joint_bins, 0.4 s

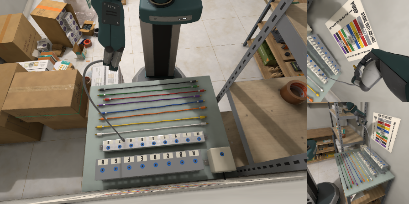R joints 13 8 95 33 -29, 620 -129 501, 11 -32 -94, 98 17 5, 1, tips 17 35 106, 19 57 108, 7 45 63. Torso joints 707. Base. Camera 884 -10 827, -44 -3 -90, -1 100 -3

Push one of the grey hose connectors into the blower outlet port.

140 120 123 141 128 0 128 128 128 128 128 128 128 128 128 128 128 128 128
